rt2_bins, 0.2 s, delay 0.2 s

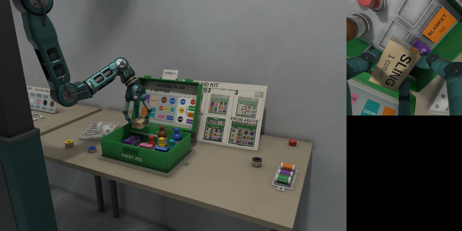R 381 -172 946, -1 2 -100, -9 100 2, 51, tips 0 -46 153, 24 14 153, -24 14 152. Base. Camera -632 -912 1391, 83 45 -33, 47 -88 -3

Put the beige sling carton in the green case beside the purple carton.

0 128 128 104 128 128 128 192 128 128 128 128 128 128 128 128 128 128 128 128
